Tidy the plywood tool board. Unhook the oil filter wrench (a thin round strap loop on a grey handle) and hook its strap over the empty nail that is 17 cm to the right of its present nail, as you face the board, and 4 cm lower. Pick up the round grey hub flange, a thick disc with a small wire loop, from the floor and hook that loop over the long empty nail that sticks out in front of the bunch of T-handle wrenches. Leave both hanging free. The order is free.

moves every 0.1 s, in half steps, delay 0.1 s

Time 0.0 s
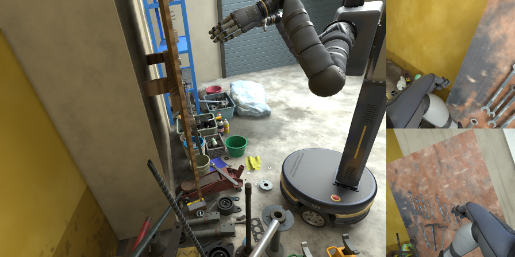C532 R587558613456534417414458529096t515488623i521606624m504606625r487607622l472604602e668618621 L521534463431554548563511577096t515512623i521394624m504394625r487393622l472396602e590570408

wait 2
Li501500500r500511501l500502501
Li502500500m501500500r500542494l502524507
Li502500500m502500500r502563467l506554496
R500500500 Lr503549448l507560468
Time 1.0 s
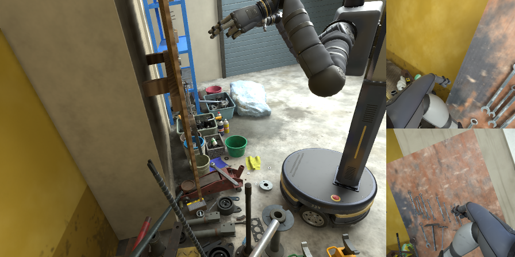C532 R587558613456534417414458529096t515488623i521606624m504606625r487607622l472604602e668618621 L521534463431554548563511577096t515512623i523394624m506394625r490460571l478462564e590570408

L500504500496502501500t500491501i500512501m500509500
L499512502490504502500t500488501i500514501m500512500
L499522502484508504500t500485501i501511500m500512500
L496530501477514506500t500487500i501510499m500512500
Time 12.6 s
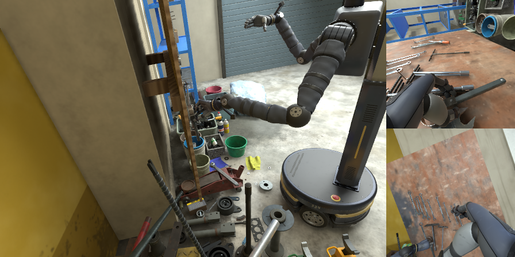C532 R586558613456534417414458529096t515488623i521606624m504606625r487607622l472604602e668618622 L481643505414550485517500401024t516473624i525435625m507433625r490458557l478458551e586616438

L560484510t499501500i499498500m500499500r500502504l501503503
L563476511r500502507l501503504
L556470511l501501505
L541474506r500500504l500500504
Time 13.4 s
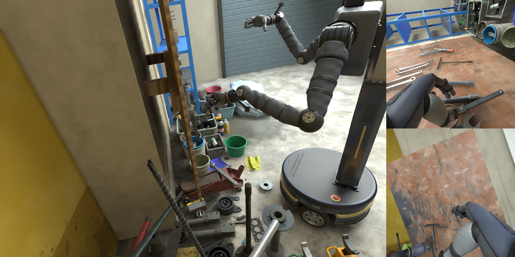C532 R587558613456534417414458529096t515488623i521606624m504606625r487607622l472604602e668618622 L499636508414550486517500401027t515474624i524433625m507432625r490460565l479461558e597621434

hold
Lt500501501i500498501m500499501
Lt500509502i500489503m500494502r500501505l500500502
Lt500522502i499475502m499481503r499499524l501502515
Lt500530499i498472499m498475502r496474549l499490538
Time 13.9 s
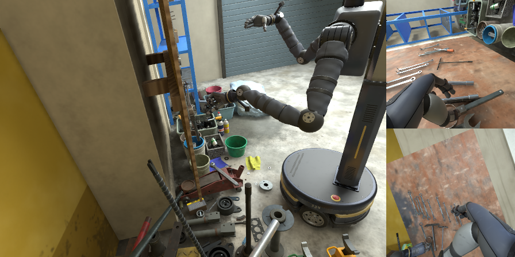C532 R587558613456534417414458529096t515488623i521606624m504606625r487607622l472604602e668618622 L499636508414550485517500401038t515480626i524425628m507428626r490461570l479461561e597621434

Lt500528496i497475496m498474499r497439548l494458545
Lt500517497m498480498r499440527l492436526
Lt500508498m499488497r501466505l492448503
Lr501485498l499477495
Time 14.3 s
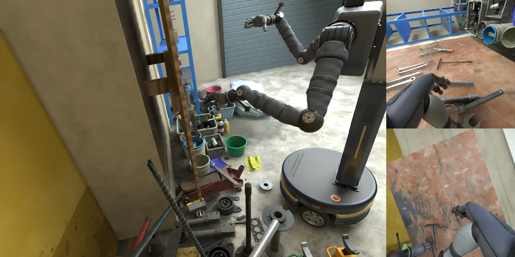C532 R587558613456534417414458529096t515488623i521606624m504606625r487607622l472604602e668618622 L499636508414550485517500401096t515511623i521395624m504397626r487403623l472411608e597621434

Lm500498499l501494497
Ll502497498
hold
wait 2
L502502500t500498501i500502501m500502501l499500500
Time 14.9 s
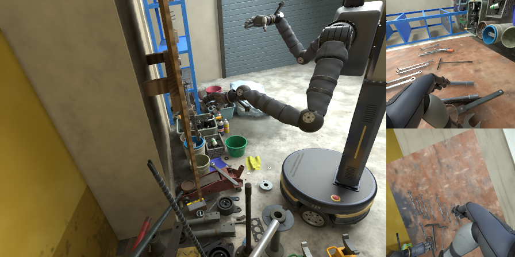C532 R587558613456534417414458529096t515488623i521606624m504606625r487607622l472604602e668618622 L499636508414550485517500401096t515512623i521395624m504394625r488394622l473398604e597621434

L515508502501500498500t500485501i500513501m500510500r500509500l500508504
L531518507500502494500t500483501i500514501m500512500r500511500l500511505
L551532514499506488500i500511500m500511500r500511500l500511504e526510496
L567542520498508484500t500488500i500510500m500512500r500511500l500511502
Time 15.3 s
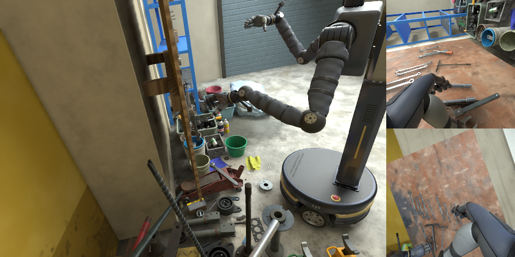C532 R587558613456534417414458529096t515488623i521606624m504606625r487607622l472604602e668618622 L504639509416552486516500401076t515497624i521408626m504404625r488403622l473407608e599622433

L575552529497508480500t500486500i500511500m500512500r500511500l500513501
L577556536498510476500t500488500i500510500m500512500r500511500l500509500
L576558541497512472500t500497500i500509500m500511500r500511500l500503500
L575560543497512472500t500498500i500505500m500505500r500505500l500501500
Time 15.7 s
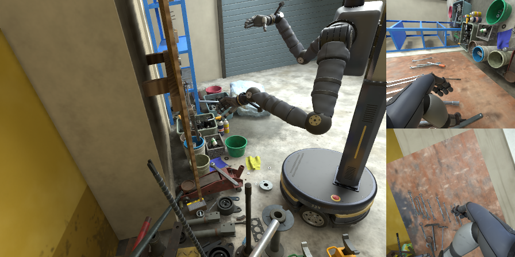C532 R587558613456534417414458529096t515488623i521606624m504606625r487607622l472604602e668618621 L520650516424565491508496400048t515483624i520420626m504419625r488417622l473422610e604624433

L573560546497512472500t500502500i500501500m500501500r500506500
L572560548497512470500t500495499i500502499m500501499
L572558548497512470500t500498500i501501500m500503500
L571560546499512469500t500496500i500504500m500502500e503520528
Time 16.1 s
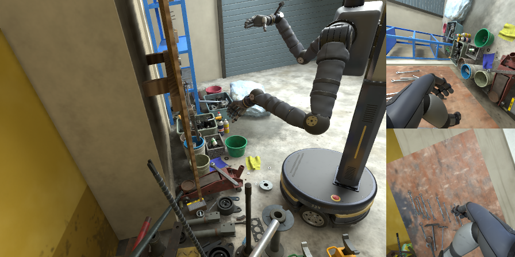C532 R587558613456534417414458529096t515488623i521606624m504606625r487607622l472604602e668618621 L536664526439579495499492400043t515482624i521425625m504423625r488424622l473422610e604626436

L571560546499512471500t500500501i500501500e506522532
L571560546497512472500e502520534
L569560547497512470500t500501500i500499500e501518537
L569560547499512469500i500499500
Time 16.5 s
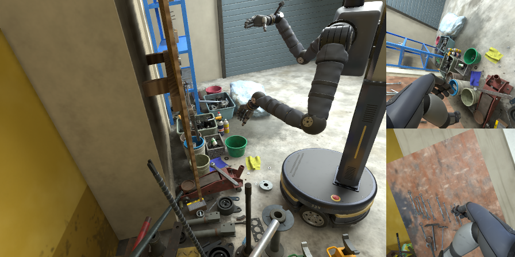C532 R587558613456534417414458529096t515488623i521606624m504606625r487607622l472604602e668618622 L553677536457590498488492401040t515481625i521426625m504425625r488425622l473422610e605630443

L571560546499512471500
L571560546497512472500
L570560548497512472500
L570562548499512469500
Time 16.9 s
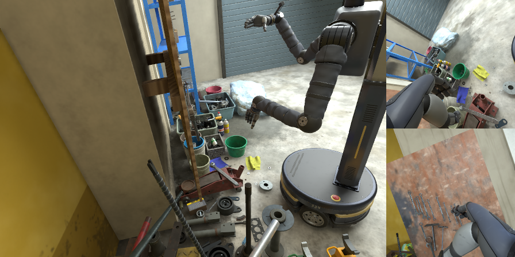C532 R587558613455534417414458529096t515488623i521606624m504606625r487607622l472604602e668618622 L568690546477597499478493403041t515481624i521425625m504425625r488425622l473422610e606634451

L572562548499512469500
L571562546497512472500
L571562544497512472500e512516563
L568564541499512471500e515514566
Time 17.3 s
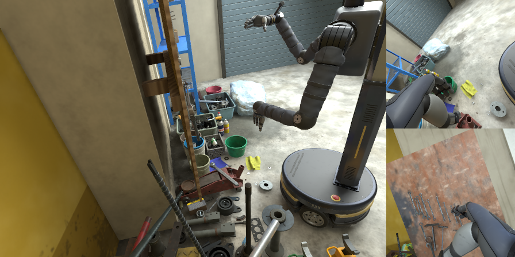C532 R587558613456534417414458529096t515488623i521606624m504606625r487607622l472604602e668618622 L584704555498600497468497405041t515481624i521425625m504425625r488425622l473422610e606638463

L563564530498510476500
L552560518499508480500
L536548505499506486500
L522532497500504492500
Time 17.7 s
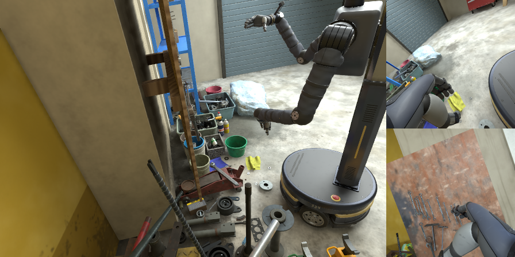C532 R587558614455534417414458529096t515488623i521606624m504606625r487607622l472604602e668618621 L598717561515599495461502408041t515481624i521425625m504425625r488425622l473422610e609640476

L511516493
hold
hold
L500500500
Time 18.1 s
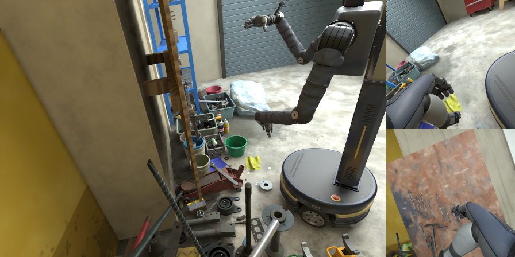C532 R587558613456534417414458529096t515488623i521606624m504606625r487607622l472604602e668618621 L600720560517598495460503408041t515481624i521425625m504425625r488425622l473422610e610640478

hold
R500504500 L500504500
R500508500e500510500 L500510500e500510500
R500516500e498518500 L500516500e500520498
R500522500e498524500 L500522500e500526498
R500528500e500530500 L500528500e500530500
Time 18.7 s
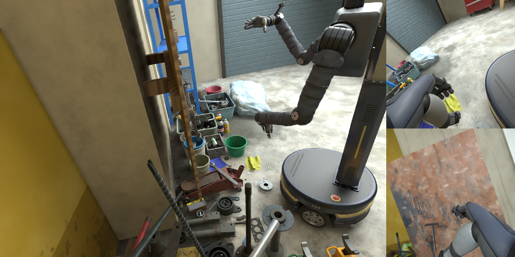C532 R587560613456534417414458529096t515488623i521606624m504606625r487607622l472604602e668620621 L600723560517598495460503408041t515481624i521425625m504425625r488425622l473422610e610642478

R500534500e500536500 L500534500e500536500
R500542500e502542500 L500540500e500540500
R500548500e504546499 L500548500e500542502
R500552500e505548497 L500554500e500544506
